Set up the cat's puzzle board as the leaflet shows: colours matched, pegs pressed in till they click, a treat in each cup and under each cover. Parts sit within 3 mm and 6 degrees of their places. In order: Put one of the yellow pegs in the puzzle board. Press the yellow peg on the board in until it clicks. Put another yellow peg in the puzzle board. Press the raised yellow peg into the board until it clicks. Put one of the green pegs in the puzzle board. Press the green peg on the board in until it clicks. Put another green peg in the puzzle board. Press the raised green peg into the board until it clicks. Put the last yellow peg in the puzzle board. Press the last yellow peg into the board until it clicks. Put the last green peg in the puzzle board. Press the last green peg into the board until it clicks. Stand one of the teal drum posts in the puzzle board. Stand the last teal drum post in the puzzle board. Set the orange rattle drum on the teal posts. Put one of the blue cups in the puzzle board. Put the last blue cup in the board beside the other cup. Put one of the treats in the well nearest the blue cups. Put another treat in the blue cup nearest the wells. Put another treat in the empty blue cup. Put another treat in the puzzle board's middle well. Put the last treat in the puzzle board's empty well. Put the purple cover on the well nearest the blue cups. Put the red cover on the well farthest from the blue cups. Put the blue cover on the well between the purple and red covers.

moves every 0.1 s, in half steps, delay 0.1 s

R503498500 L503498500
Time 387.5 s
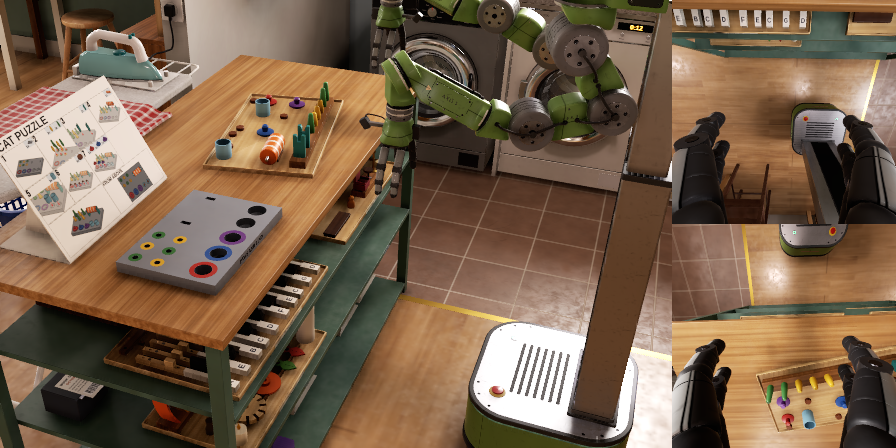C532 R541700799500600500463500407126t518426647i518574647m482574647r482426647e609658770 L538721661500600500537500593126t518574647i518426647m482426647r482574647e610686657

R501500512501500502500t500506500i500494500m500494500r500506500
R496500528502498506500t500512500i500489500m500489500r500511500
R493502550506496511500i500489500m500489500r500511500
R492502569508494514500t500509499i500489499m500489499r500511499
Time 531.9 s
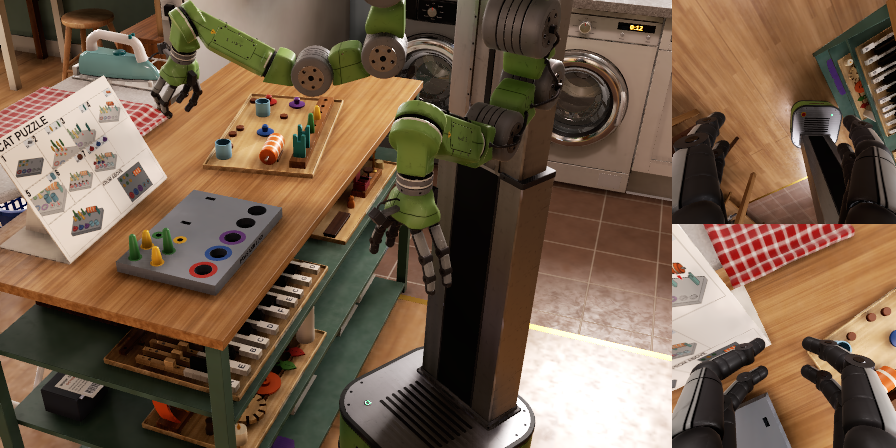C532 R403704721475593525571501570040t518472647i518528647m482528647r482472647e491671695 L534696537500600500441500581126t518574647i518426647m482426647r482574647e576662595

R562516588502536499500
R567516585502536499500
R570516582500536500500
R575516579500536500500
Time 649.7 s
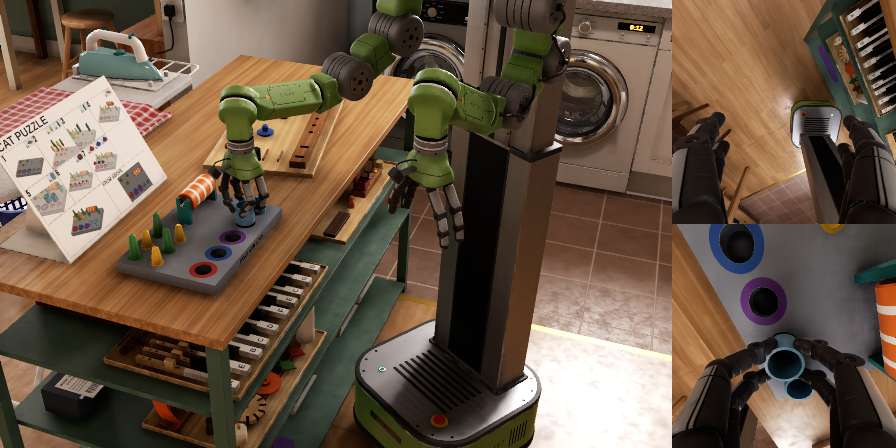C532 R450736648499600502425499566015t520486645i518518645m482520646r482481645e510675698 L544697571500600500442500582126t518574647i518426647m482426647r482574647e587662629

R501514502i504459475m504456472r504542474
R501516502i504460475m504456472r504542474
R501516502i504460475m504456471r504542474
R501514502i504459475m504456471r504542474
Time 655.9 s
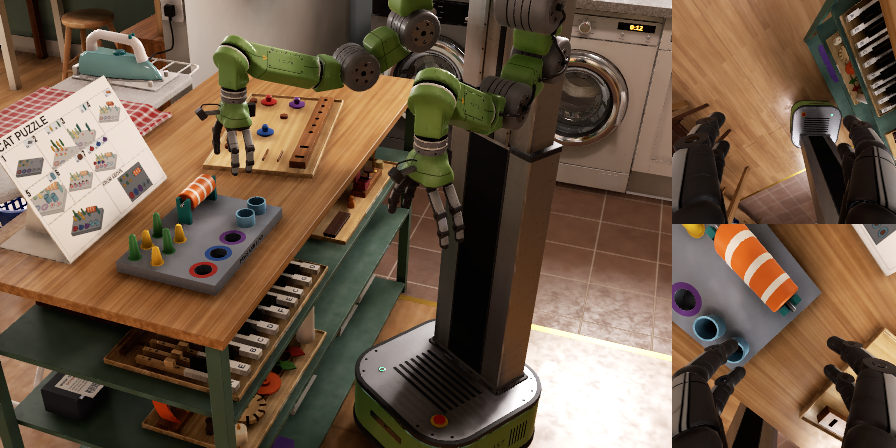C532 R441721684493600497457499590097t518442647i518555647m482554647r482446647e515675714 L544696571500600500442500582126t518574647i518426647m482426647r482574647e587662629

R491514607501536502500t500507500i500489495m500489494r500512492
R494514608500536503500t500508500i500488489m500488489r500513486
R495514606500536503500t500509499i500487485m500487485r500512487
R498514607502538503500t500509495i500489489m500490489r500504494
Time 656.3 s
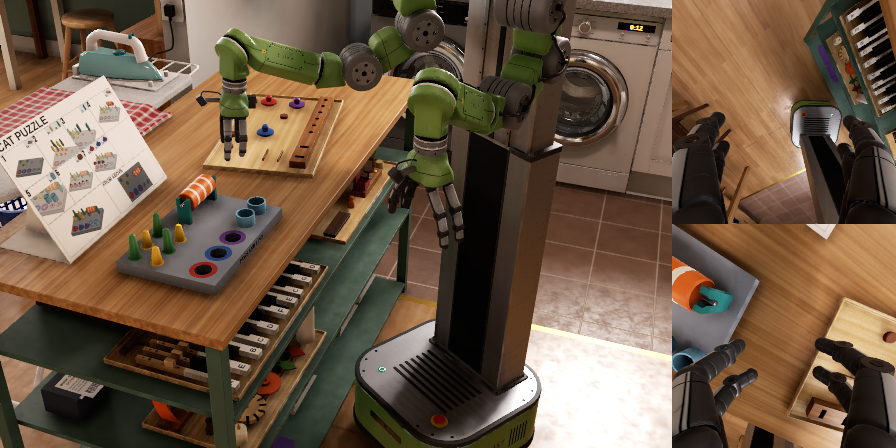C532 R438724706491600499482500598073t518450647i518540642m482539642r482463639e518678720 L544696571500600500442500582126t518574647i518426647m482426647r482574647e587662629

R501514607502538503500t500509491i500497494m500497494r500503497
R503516606502538503500t500509488i500497498m500498498r500502498
R505516606502536503500t500511489r500499500
R507514605502536503500t500511498i500490497m500490497r500507498
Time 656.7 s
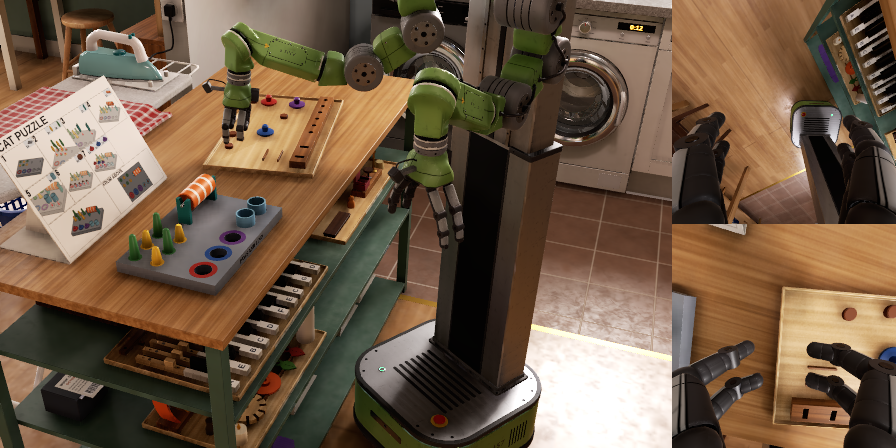C532 R438727729489599501510500600052t518463639i518531631m482531631r482469632e520680725 L544696571500600500442500582126t518574647i518426647m482426647r482574647e587662629

R511514604502536503500t500497503i500499500m500499500r500501500
R515516606502536503500t500498499r500501499
R518516607502536503500t500500494i500504501
R521516604502536503500t500504494
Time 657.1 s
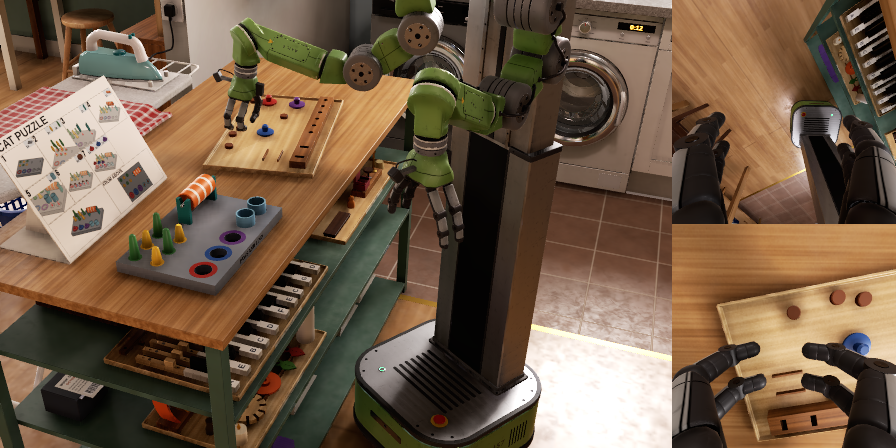C532 R440731751488599505535500594044t518467636i518527630m482527630r482472631e521681729 L544696571500600500442500582126t518574647i518426647m482426647r482574647e587662629

R523516603504536505500t500505498i500492497m500491497r500509497
R527516602505536504500t500499500i500501500m500501500r500499500
R532516601504534502500t500501500r500499501
R533516600502534503500m500505501
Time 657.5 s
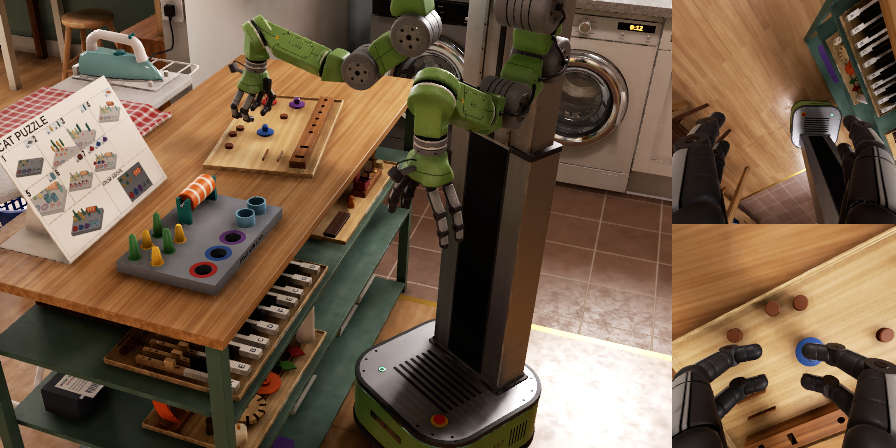C532 R445735773488599509559500581037t518471631i518524629m482524629r482475629e521683734 L544696571500600500442500582126t518574647i518426647m482426647r482574647e587662629

R538518599504532505500m500502501
R543518596505532504500r500499500
R543518590504530502500
R540518580504526502500
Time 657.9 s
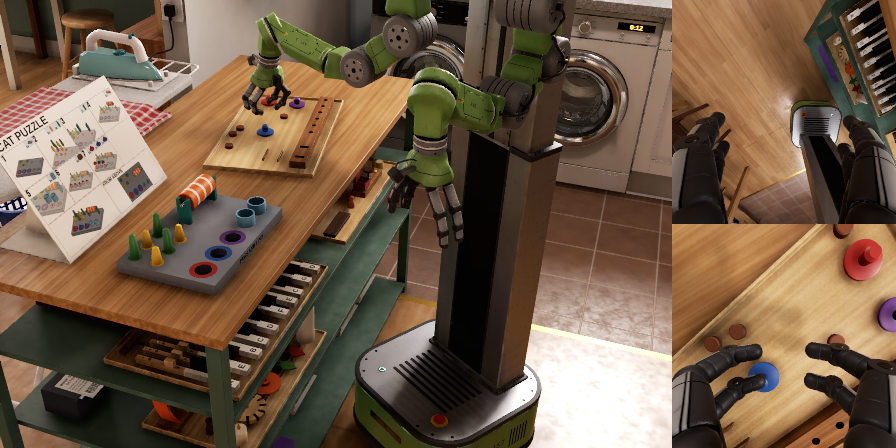C532 R454739797488598514578500562042t518471631i518529631m482529631r482471631e521684741 L544696571500600500442500582126t518574647i518426647m482426647r482574647e587662629

R537516565504522502500
R530514550504518502500
R523514533503512500500
R513512520503508500500
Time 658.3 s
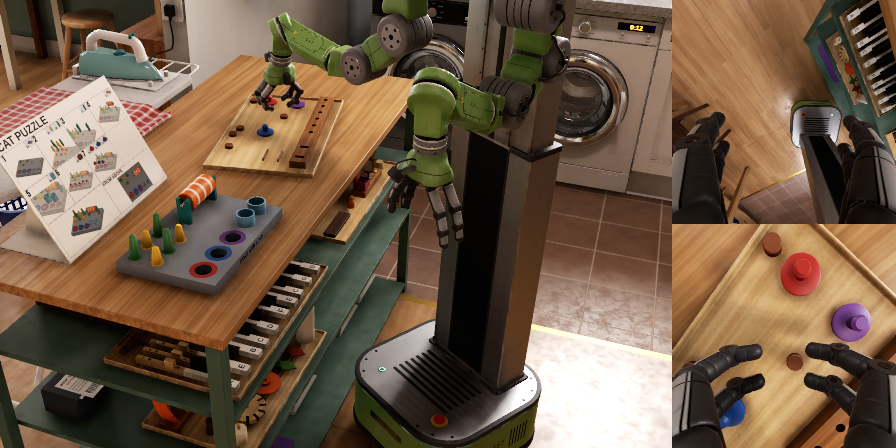C532 R460743809489598517586501551042t518472631i518529631m482529631r482471631e521684744 L544696571500600500442500582126t518574647i518426647m482426647r482574647e587662629

R507508510
hold
hold
hold
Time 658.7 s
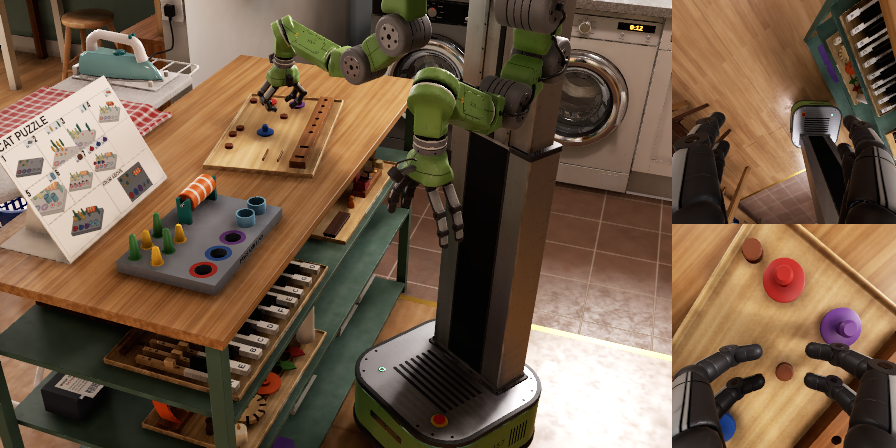C532 R462745812490598518588500548042t518472631i518529631m482529631r482471631e521685745 L544696571500600500442500582126t518574647i518426647m482426647r482574647e587662629

hold
hold
R503498498
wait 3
R503506498t500505500i500495500m500495500r500505500
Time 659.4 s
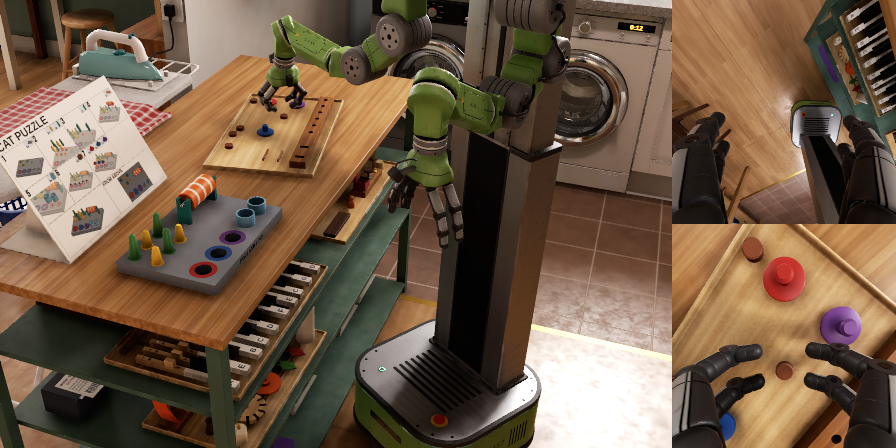C532 R462745812490598518588500548042t518472631i518529631m482529631r482471631e521685745 L544696571500600500442500582126t518574647i518426647m482426647r482574647e587662629

R505516496
R503522498i500495500m500495500r500505500
R503524500t500502500i500495500m500495500r500505500
R503520500i500495500m500495500r500505500
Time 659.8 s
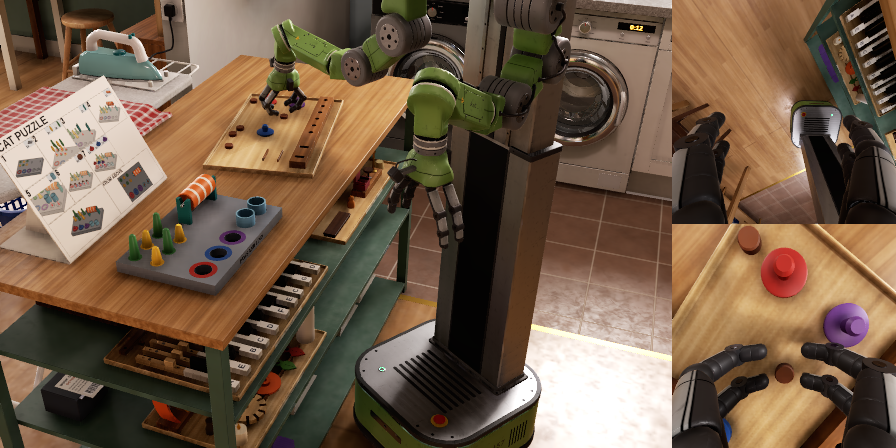C532 R462748811490598518588500548032t518476631i518524630m482524631r482476631e522685744 L544696571500600500442500582126t518574647i518426647m482426647r482574647e587662629

R503514500t500502500i500495500m500495500r500505500
R502506499t500503500i500495500m500495500r500505500
Rt500503500i500495500m500495500r500505500
Rt500504500i500495500m500495500r500505500
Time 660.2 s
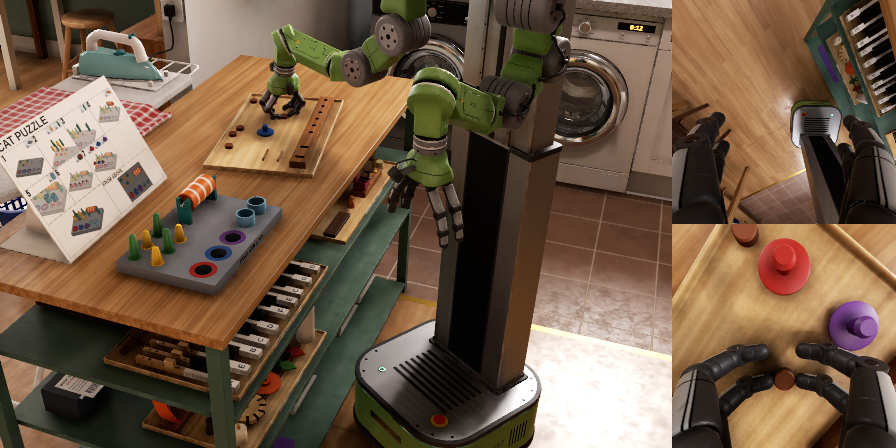C532 R462751811490598518588500548024t518479631i518519630m482519631r482481631e522686745 L544696571500600500442500582126t518574647i518426647m482426647r482574647e587662629

R503500500t500504500i500495500m500500499r500500499
Rt500504500i500495500m500501499r500500499
Rt500504500i500495500
Rt500504500i500495500
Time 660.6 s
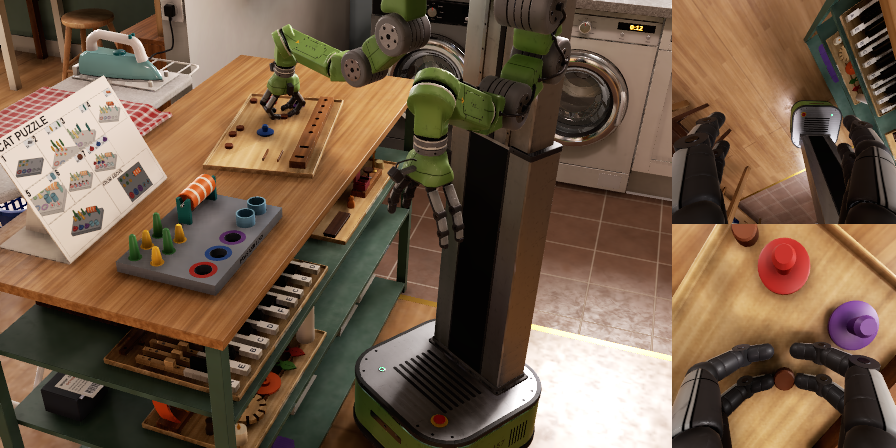C532 R462751811490598518588500548014t518483631i518513631m482519630r482481630e522686744 L544696571500600500442500582126t518574647i518426647m482426647r482574647e587662629

Rt500504500i500495500
Rt500504500i500495500
Rt500504500i500495500
Ri500496500
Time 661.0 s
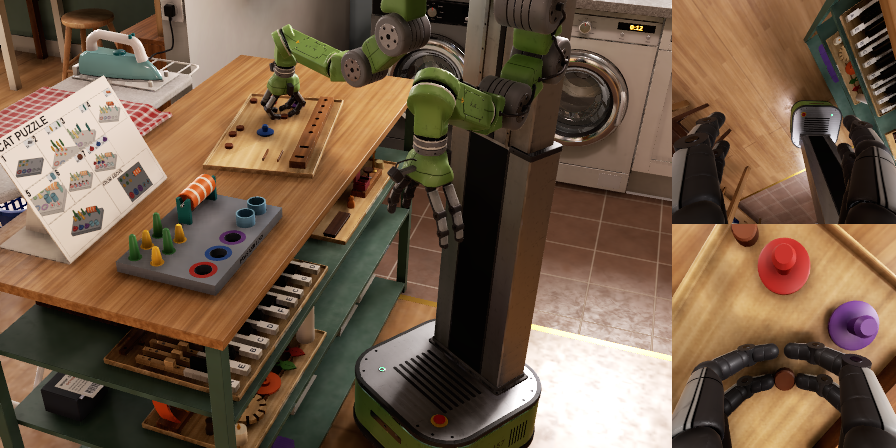C532 R462751811490598518588500548003t518488631i518507631m482519630r482481630e522686744 L544696571500600500442500582126t518574647i518426647m482426647r482574647e587662629

Rt500503500
R503494500t500503500
R503490500t500504499
R502484499
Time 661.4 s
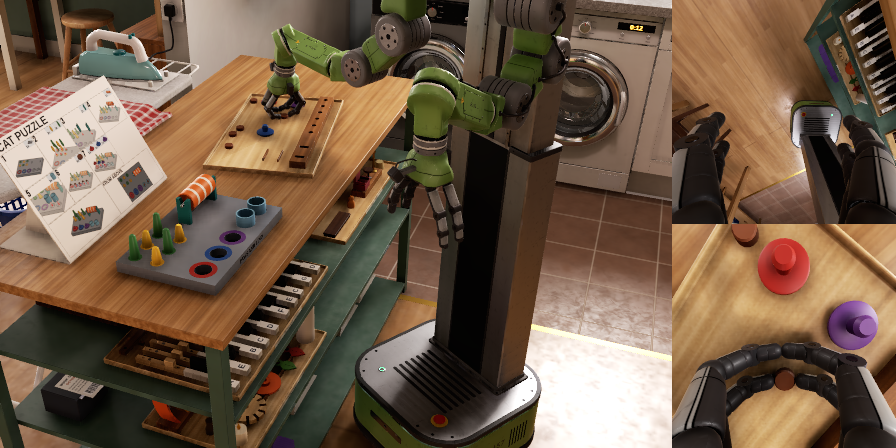C532 R462750811490598518588500548000t518491631i518505631m482519630r482481630e522686744 L544696571500600500442500582126t518574647i518426647m482426647r482574647e587662629

R502478499t500504499
R502474499t500500499i500497498m500498499r500502499
R503474500t500500499i500496498m500497499r500503499
R503484500t500501498i500495497m500496499r500504499
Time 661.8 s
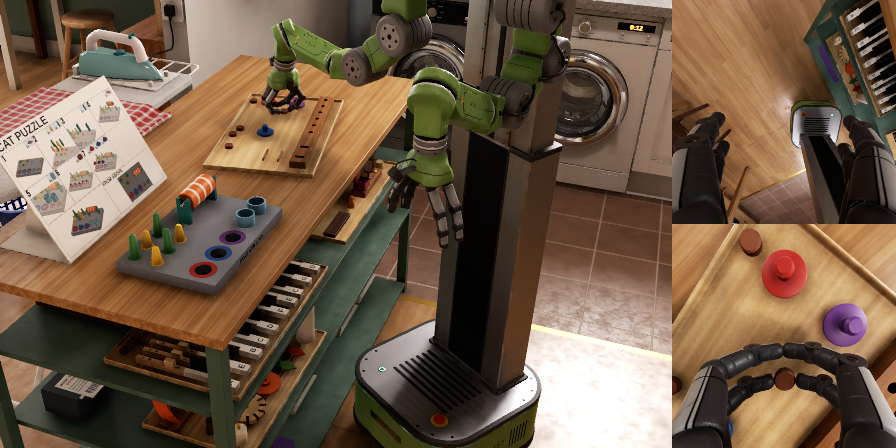C532 R462746811490598518588500548000t518492631i518505631m482519630r482482630e522685744 L544696571500600500442500582126t518574647i518426647m482426647r482574647e587662629

R503494500
Ri500496498
hold
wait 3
R494482489500496500500
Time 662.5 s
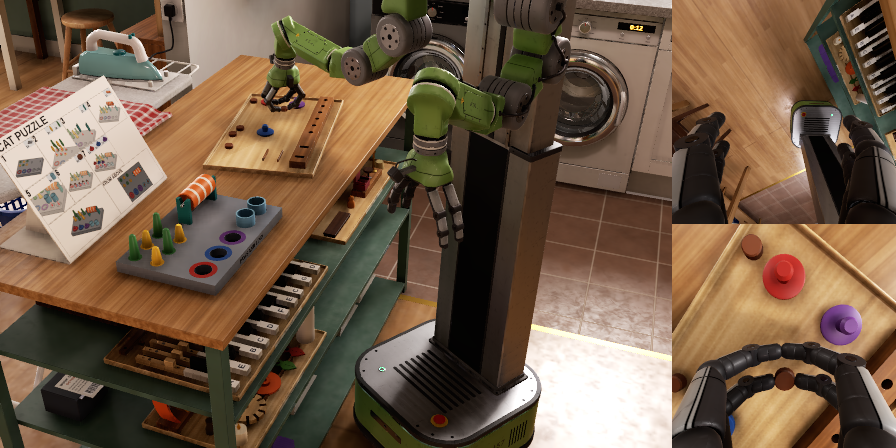C532 R462745811490598518588500548000t518492630i518504630m482518630r482482630e522685744 L544696571500600500442500582126t518574647i518426647m482426647r482574647e587662629

R486466475499492498500t500501499i500497498
R476460455498488497500
R467462437496484495500
R457464420496478495500
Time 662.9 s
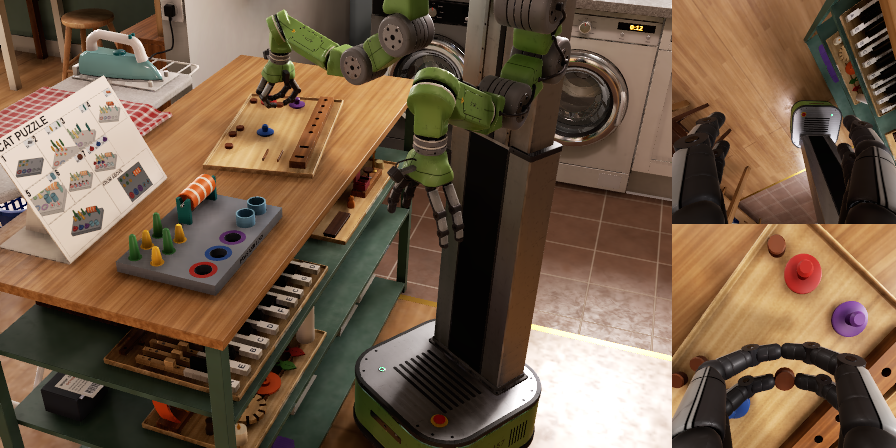C532 R458739804490598517585499553000t518491630i518504630m482518630r482482630e521684743 L544696571500600500442500582126t518574647i518426647m482426647r482574647e587662629

R453466408495474494500
R455470401495472494500
R455470398495472496500
R460474397495470496500
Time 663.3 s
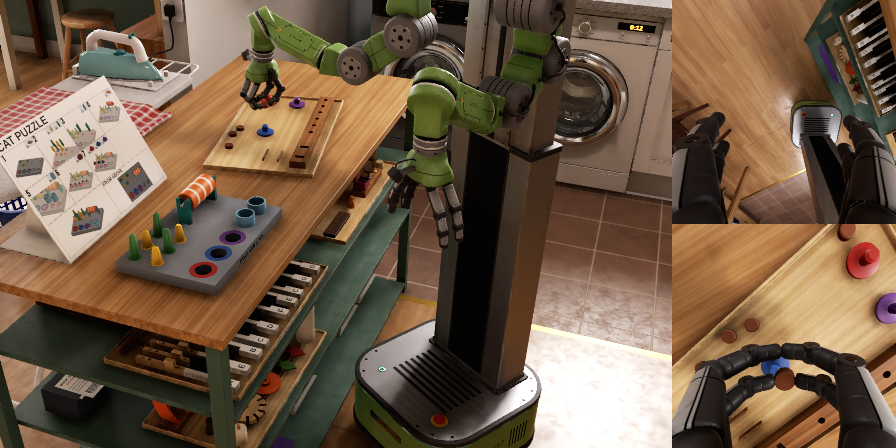C532 R448732785492599513573497568000t518491630i518504630m482518630r482482630e519682738 L544696571500600500442500582126t518574647i518426647m482426647r482574647e587662629

R463476398496470495500
R466478395498470497500i500498499
R469480393498470497500
R474482389498470497500
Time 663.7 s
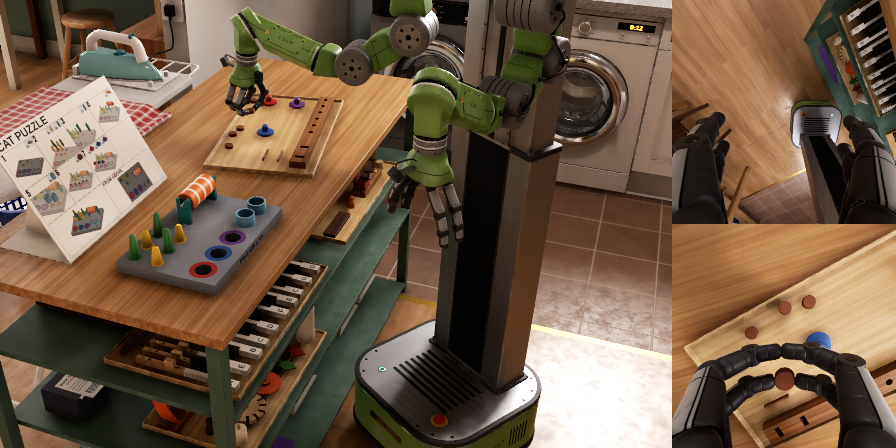C532 R440727763492599510557496582000t518491630i518504630m482518630r482482630e517680733 L544696571500600500442500582126t518574647i518426647m482426647r482574647e587662629

R477482390498470497500
R479482390497470500500
R482482391497470500500t500501499
R487486390497470500500
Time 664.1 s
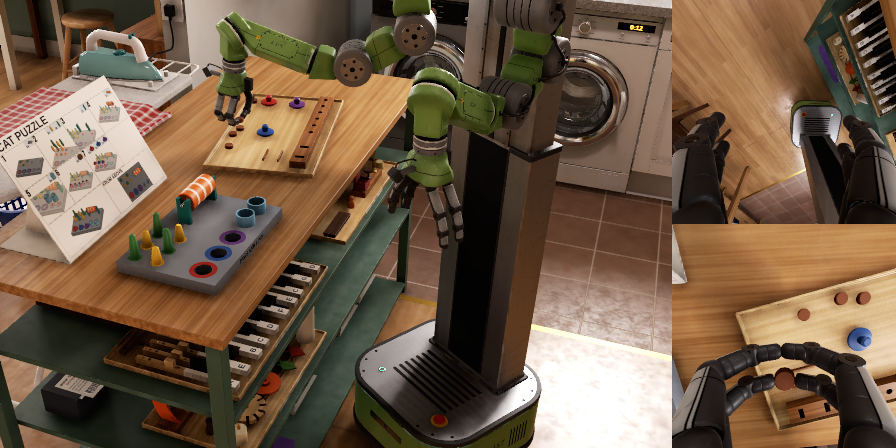C532 R434724739492599508537496593000t518491630i518504630m482518630r482482630e515678728 L544696571500600500442500582126t518574647i518426647m482426647r482574647e587662629

R488488388498470501500
R493490388498470501500
R495490388498470501500
R498492388498472501500
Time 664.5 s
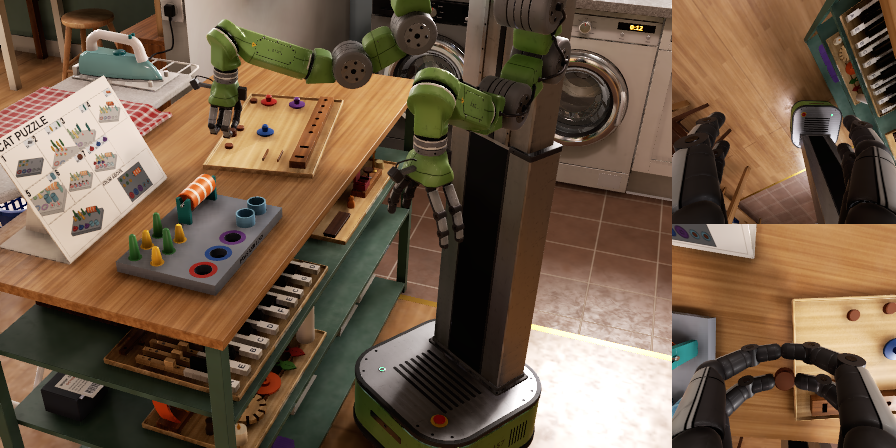C532 R432722716491599506516496599000t518491630i518504630m482518630r482482630e513677722 L544696571500600500442500582126t518574647i518426647m482426647r482574647e587662629

R503494388497472502500
R505498388497472502500
R505498388497472502500
R508502388498474504500
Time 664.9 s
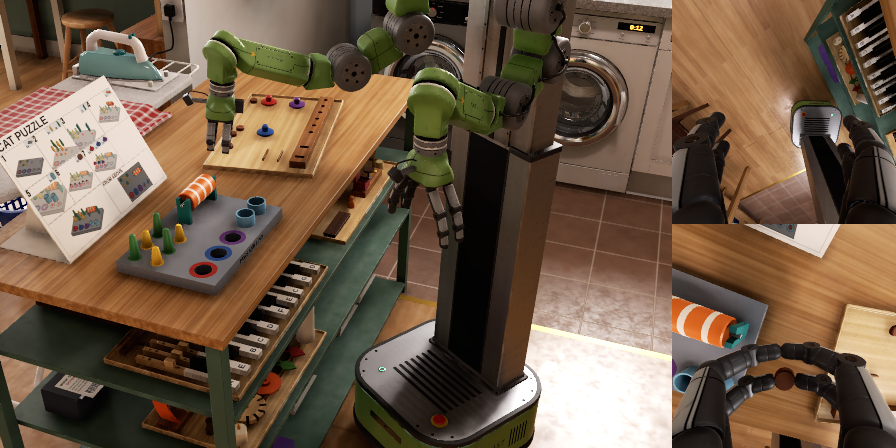C532 R432721692489599503495496600000t518491630i518504630m482518630r482482630e510676715 L544696571500600500442500582126t518574647i518426647m482426647r482574647e587662629

R511504389496474505500
R514508389495474504500
R517510390495474504500
R518514391496476505500
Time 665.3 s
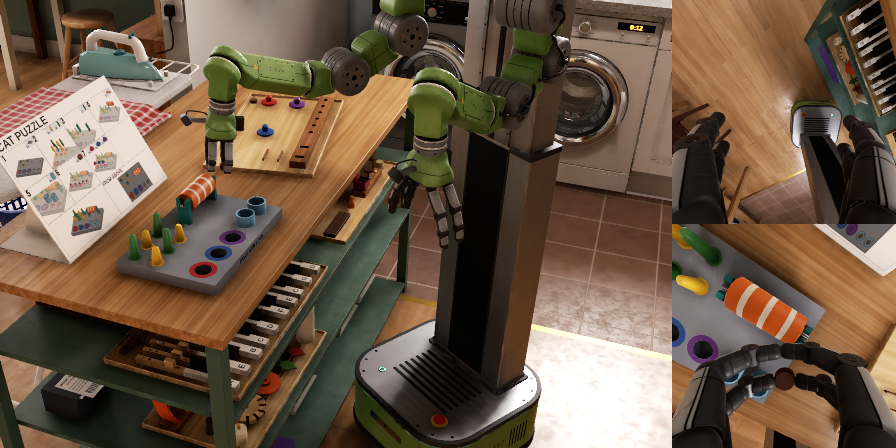C532 R433722667486599499476497597000t518491630i518504630m482518630r482482630e508675707 L544696571500600500442500582126t518574647i518426647m482426647r482574647e587662629

R519520393495478506500
R521528396494478505500
R522536400494480505500
R520544417494484505500
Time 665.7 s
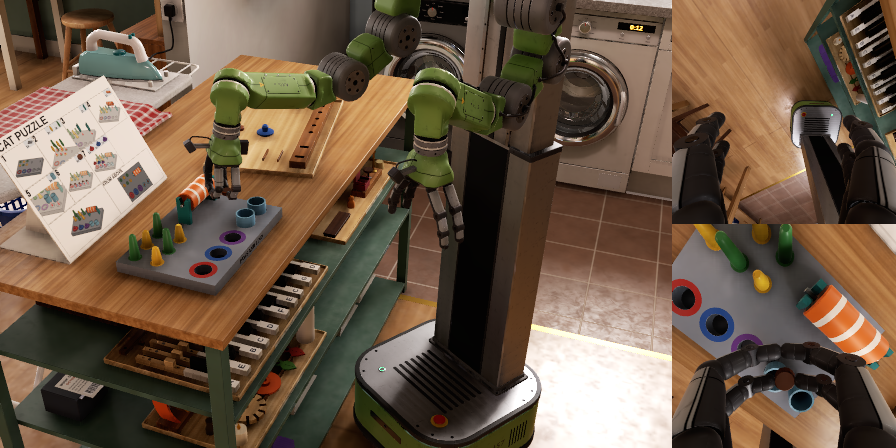C532 R437727644484599495461498592000t518491630i518504630m482518630r482482630e507675698 L544696571500600500442500582126t518574647i518426647m482426647r482574647e587662629

R516550435494486505500
R511552459495490504500
R507546477
R504534492
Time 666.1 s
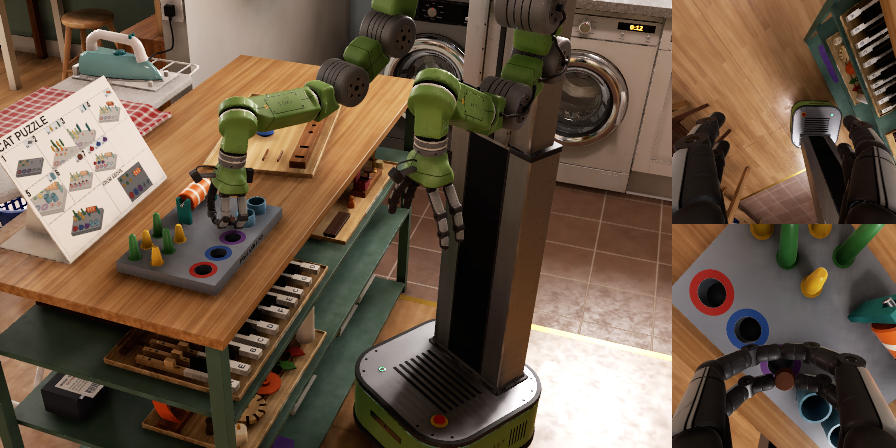C532 R440738631482598492453499588000t518491630i518504630m482518630r482482630e507676691 L544697571500600500442500582126t518574647i518426647m482426647r482574647e587662629

R500522500
R500510503
hold
hold
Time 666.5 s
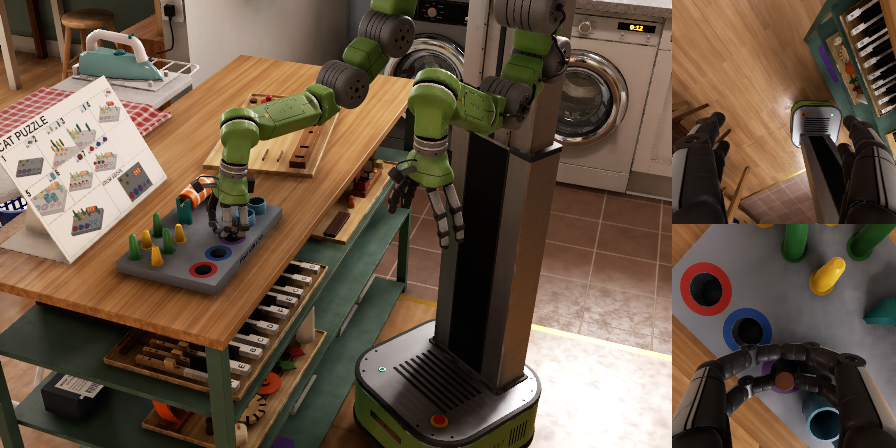C532 R441742630482598491453500588000t518491630i518504630m482518630r482482630e507677691 L544697571500600500442500582126t518574647i518426647m482426647r482574647e587662629

hold
R500500503
hold
hold
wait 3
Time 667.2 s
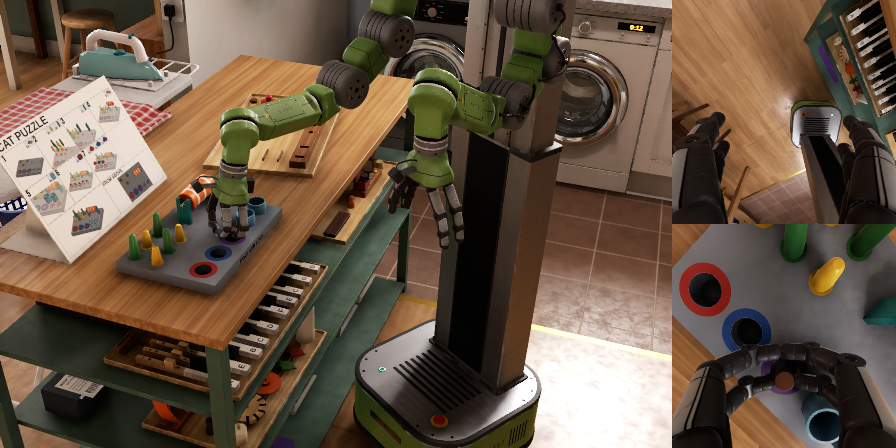C532 R440742630482598491453500588000t518491630i518504630m482518630r482482630e507677691 L544697571500600500442500582126t518574647i518426647m482426647r482574647e587662629

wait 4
R504504502
R504510502
R504512502
R501508502
R501504502
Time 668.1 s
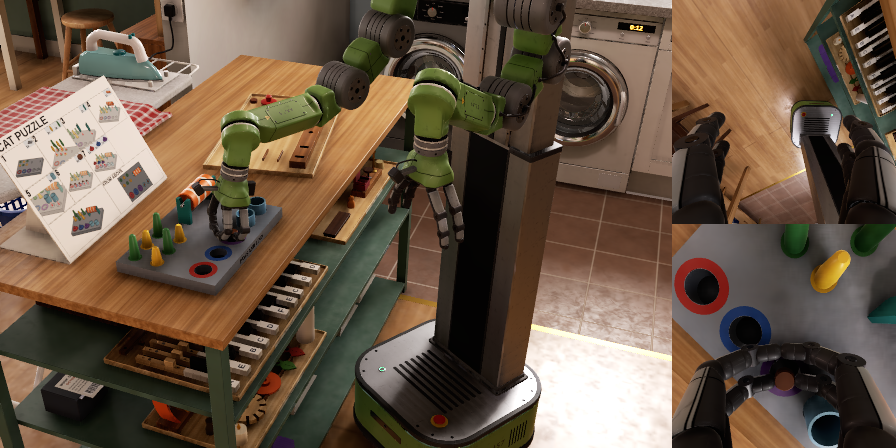C532 R441744630482598491453500588000t518491630i518504630m482518630r482482630e507678691 L544697571500600500442500582126t518574647i518426647m482426647r482574647e587662629

R500502503t500502499
hold
hold
Ri500497498
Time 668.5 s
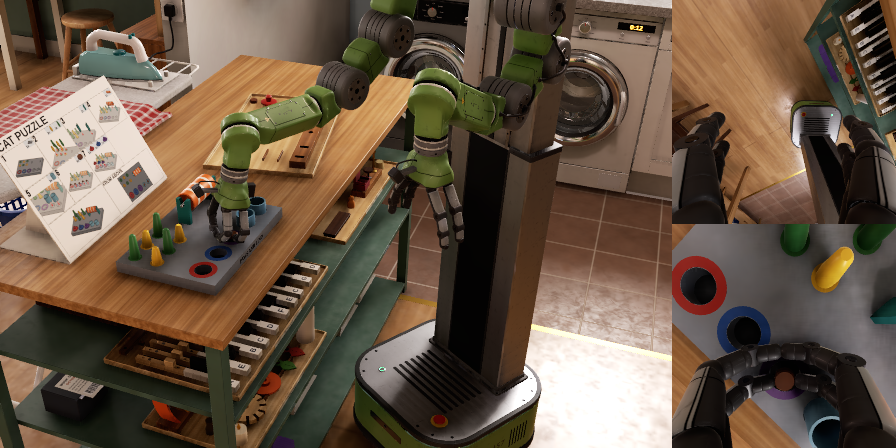C532 R441745631482598491453500588000t518491630i518504630m482518630r482482630e507678691 L544697571500600500442500582126t518574647i518426647m482426647r482574647e587662629

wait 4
R501500504i500498499
hold
hold
hold
Rt500501499
hold
hold
hold
R501498502
Rt500498500i500503500m500500499r500500499
Rt500488501i500515501m500505500r500495500
Rt500481502i500524501m500510500r500490500
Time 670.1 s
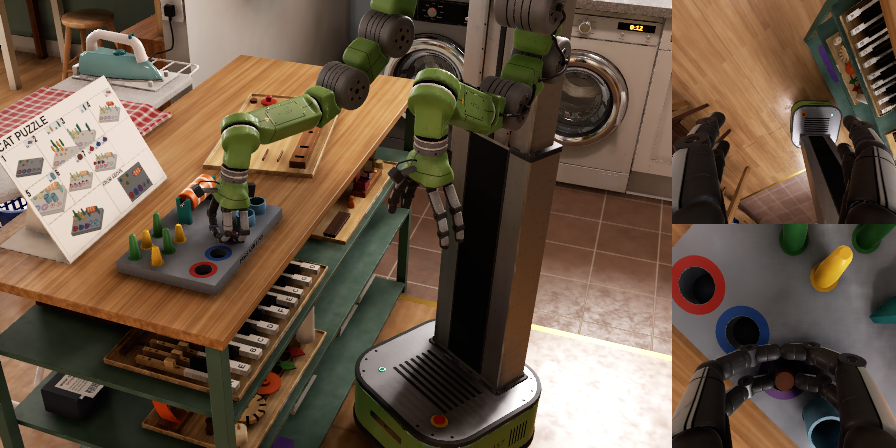C532 R441745631482598491453500588000t518490630i518505630m482519630r482482630e507678691 L544697571500600500442500582126t518574647i518426647m482426647r482574647e587662629

Rt500482500i500523500m500510500r500489500
Rm500507500r500492500
Rt500496499i500506499
Rt501500500r500499500
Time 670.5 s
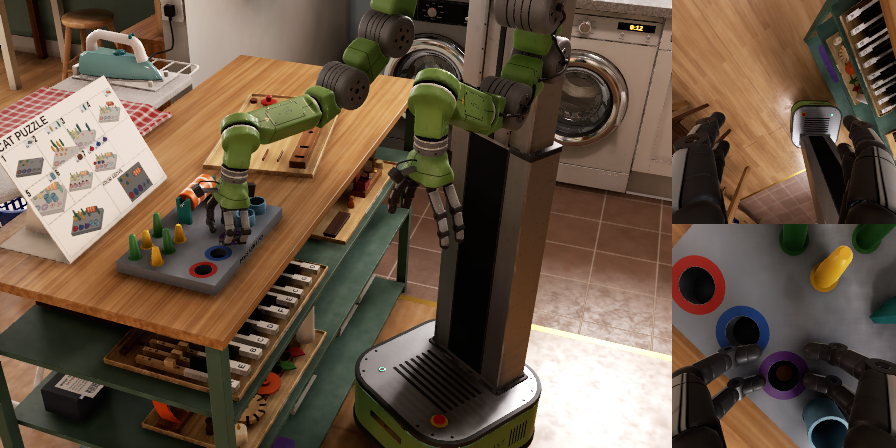C532 R441745631482598491453500588042t518471631i518529630m482529630r482471630e507678691 L544697571500600500442500582126t518574647i518426647m482426647r482574647e587662629

Rt500501500
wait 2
R501496502
R501492502
R501484502
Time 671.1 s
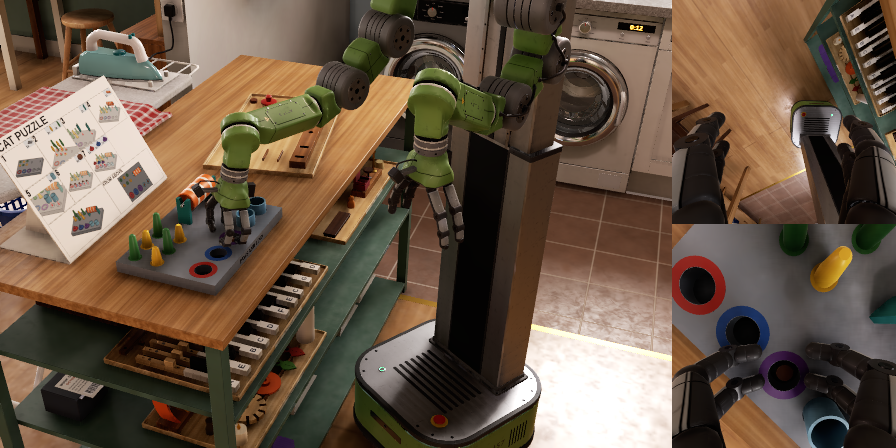C532 R441745631482598491453500588042t518471630i518529630m482529630r482471630e507678691 L544697571500600500442500582126t518574647i518426647m482426647r482574647e587662629

R501478502
R501470502
R502464503
R492450513500506500500
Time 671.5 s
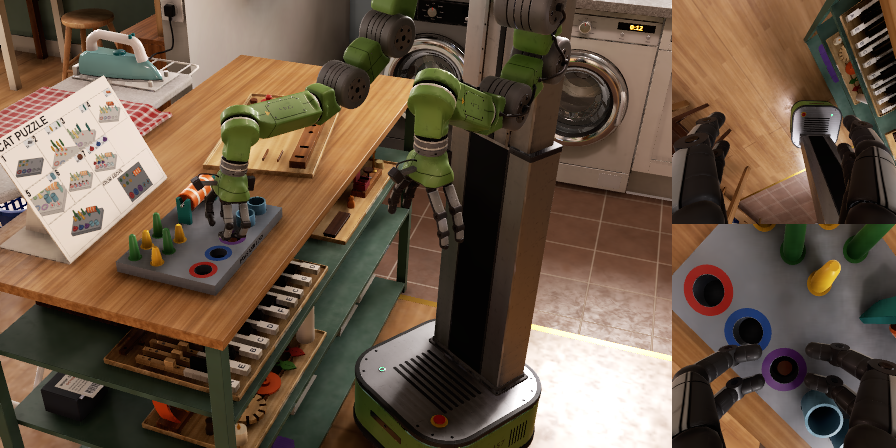C532 R441740631481598490453500588042t518471630i518529630m482529630r482471630e507677691 L544697571500600500442500582126t518574647i518426647m482426647r482574647e587662629

R480438523500514500500
R466438538500524500500
R456450554500534500500
R450462563502538499500
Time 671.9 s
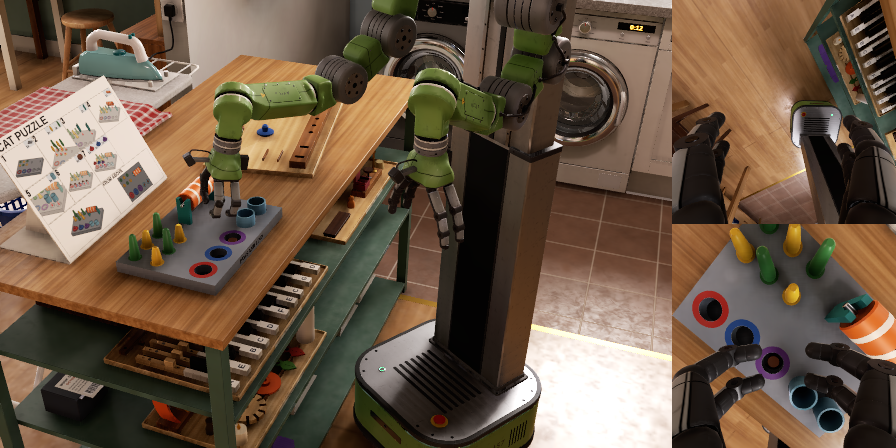C532 R435728637480598492464500593042t518471630i518529630m482529630r482471630e506675692 L544697571500600500442500582126t518574647i518426647m482426647r482574647e587662629

R450470566502540499500
R454476565500540500500
R458480567500538500500
R459482569500538500500
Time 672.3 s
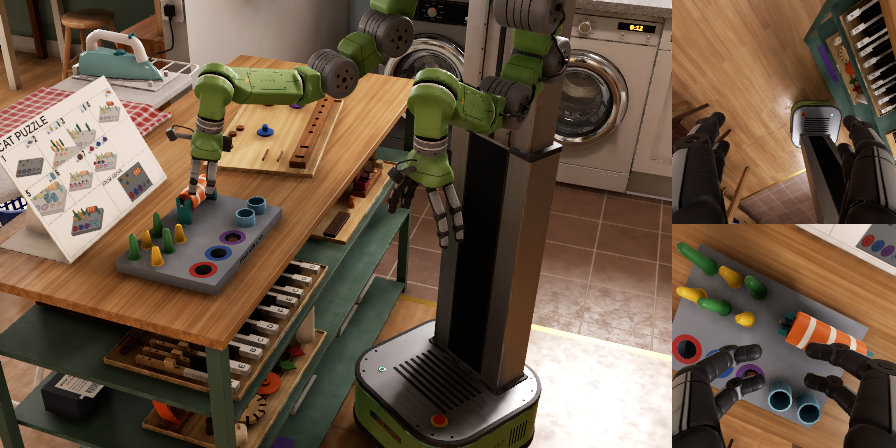C532 R425723650479598498493500600042t518471630i518529630m482529630r482471630e501672695 L544697571500600500442500582126t518574647i518426647m482426647r482574647e587662629

R462484569500540500500
R463488571503540500500
R465490569503538500500
R467490573500538500500
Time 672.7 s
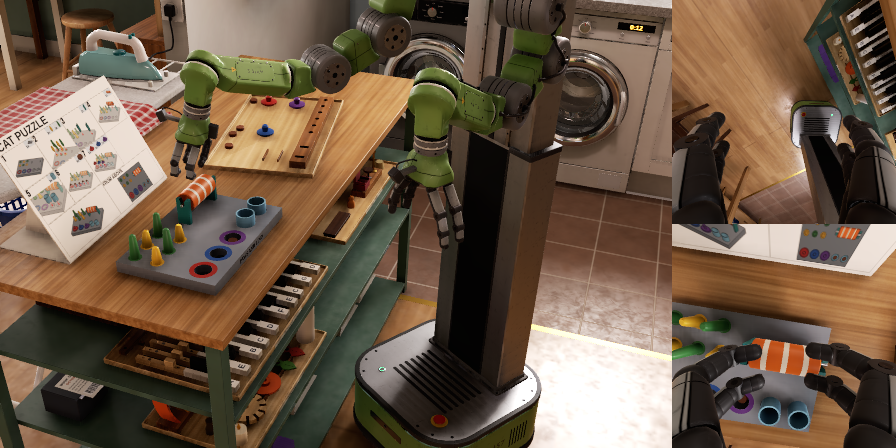C532 R417720665480598504521500598042t518471630i518529630m482529630r482471630e497671699 L544696571500600500442500582126t518574647i518426647m482426647r482574647e587662629

R470490573500540500500
R473492573501540502500
R476492574501538502500
R478492574500538500500
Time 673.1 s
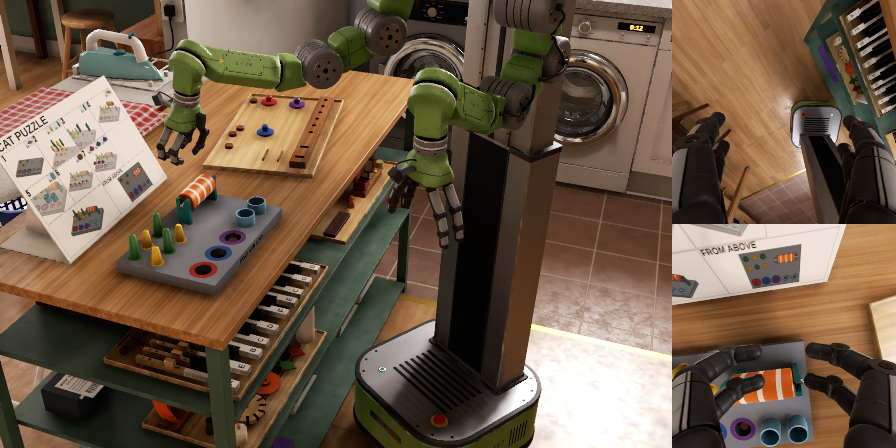C532 R410718680482598510548500588042t518471630i518529630m482529630r482471630e493669703 L544696571500600500442500582126t518574647i518426647m482426647r482574647e587662629

R480494573500538500500
R483496573500538500500
R486496574502540499500
R488496574502540499500
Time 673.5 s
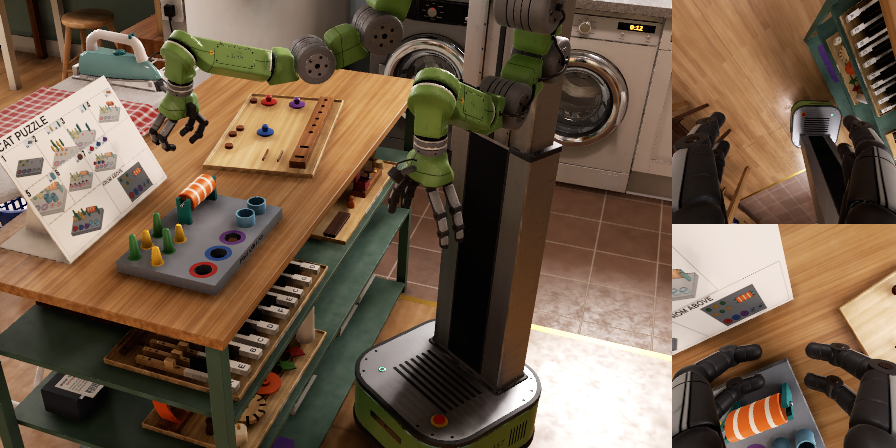C532 R406717696485598514571500571042t518471630i518529630m482529630r482471630e489668708 L544696571500600500442500582126t518574647i518426647m482426647r482574647e587662629

R490496573501538502500
R494496568501534502500
R496496558500530500500
R500498543500524500500
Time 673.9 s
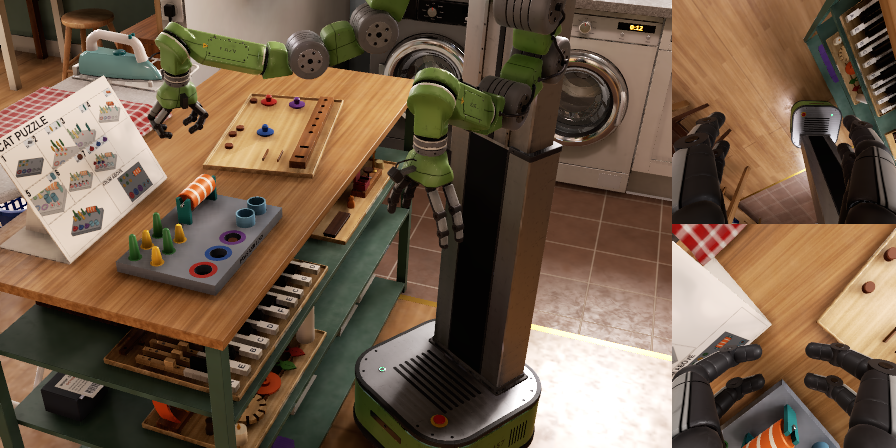C532 R404717711490598518587500550042t518471630i518529630m482529630r482471630e486667713 L544696571500600500442500582126t518574647i518426647m482426647r482574647e587662629

R501498532501518502500
R502498519
hold
R503498500502500499500
